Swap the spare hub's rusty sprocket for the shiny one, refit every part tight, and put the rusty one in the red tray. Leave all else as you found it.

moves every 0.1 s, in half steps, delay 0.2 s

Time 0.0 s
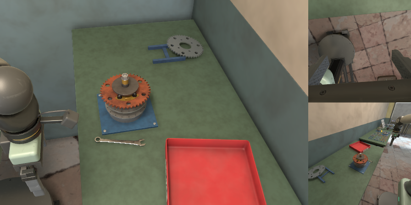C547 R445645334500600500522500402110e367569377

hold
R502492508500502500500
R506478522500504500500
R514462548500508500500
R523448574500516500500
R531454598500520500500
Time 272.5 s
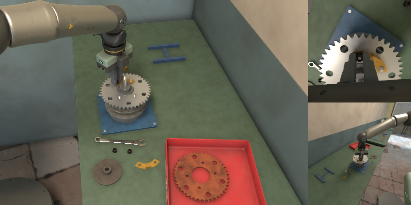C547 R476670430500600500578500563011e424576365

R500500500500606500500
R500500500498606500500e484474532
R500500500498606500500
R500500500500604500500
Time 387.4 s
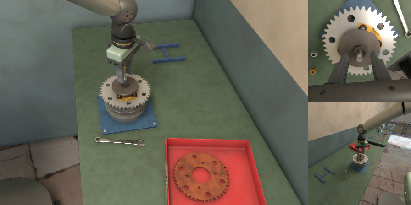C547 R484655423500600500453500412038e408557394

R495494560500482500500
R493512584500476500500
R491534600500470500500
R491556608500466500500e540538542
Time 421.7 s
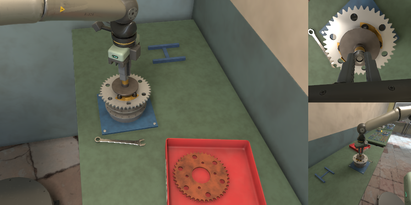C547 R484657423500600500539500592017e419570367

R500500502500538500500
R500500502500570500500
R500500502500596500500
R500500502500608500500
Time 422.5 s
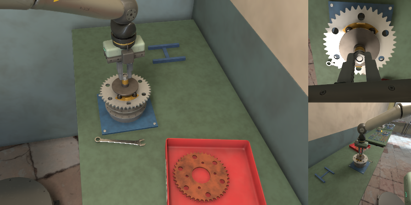C547 R484657423500600500599500515017e415563376

R502500502500610500500
R502500502500610500500
R504500502500610500500e494492526
R504500502500610500500
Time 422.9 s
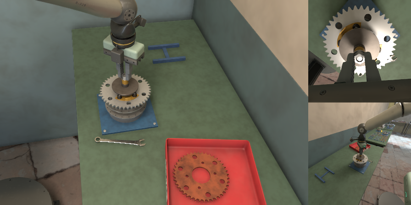C547 R483658423500600501578500437017e412560383

R504500502500610500500
R504500502500610500500
R504500500500610500500
R504500500500610500500
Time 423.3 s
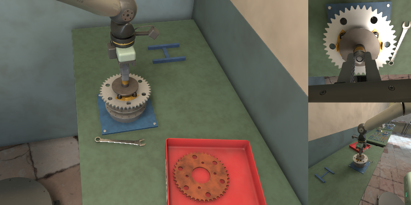C547 R483658423500600500507500400017e410558389

R504500500500610500500
R504500500500610500500e496500520
R504500500500610500500
R504500498500610500500
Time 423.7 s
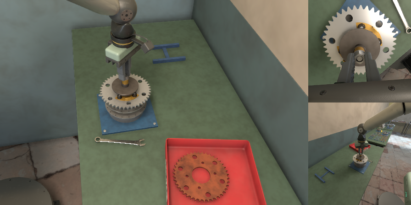C547 R483658423500600500431500428017e408557395

R504500498500610500500
R504500498500610500500
R502500498500608500500
R502500498500588500500
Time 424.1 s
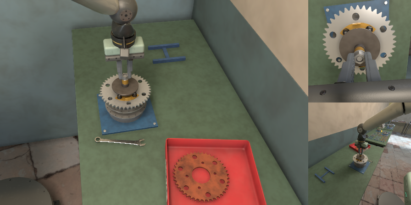C547 R484658423500600500400500500017e407557400

R502500498500562500500
R502500500500534500500
hold
hold
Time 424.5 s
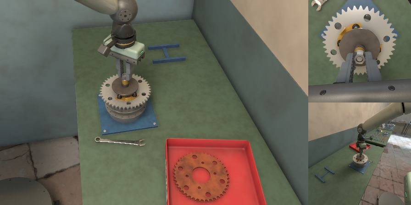C547 R484658423500600501414499552019e406557404

R502500500500502500510
hold
hold
hold
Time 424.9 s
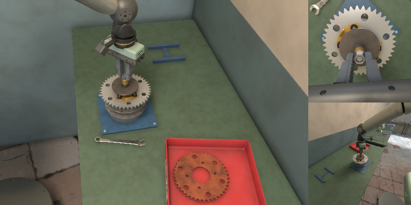C547 R484658423500600501416500554029e406557404

R500498500
R500488500
R498476498500498500500
R492454498500488500500
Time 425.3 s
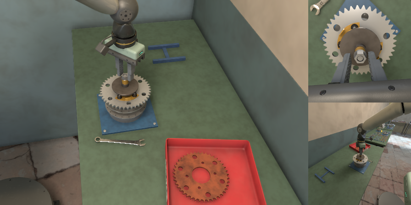C547 R484657423500600501416500554029e406557404

R484436496500472500500
R472424492500450500500
R464420490500430500540
R456428486500416500540
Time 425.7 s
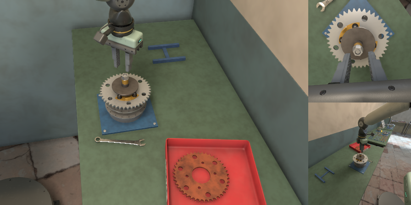C547 R480644422500600501406500535029e399552401

R452440486498410500536
R456462488498416500500
R464482490500428502500
R476494494500450502500
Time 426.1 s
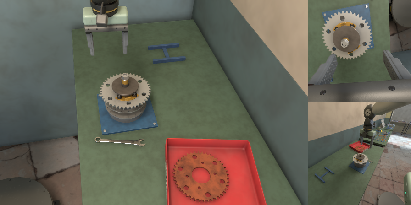C547 R471631419501600500404501472080e387546396

R484498496500470500500
R492500498500486500500
hold
hold
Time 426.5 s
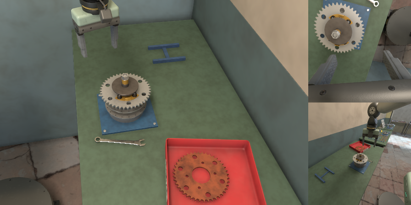C547 R467630418500600500415500447080e383545395

R500500502500500500500
hold
hold
hold
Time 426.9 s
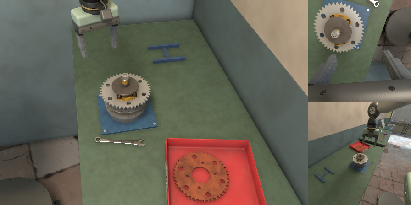C547 R467630419500600500415500447080e383545395

hold
hold
hold
hold
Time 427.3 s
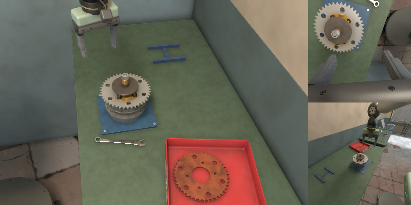C547 R467630419500600500415500447080e383545395

done
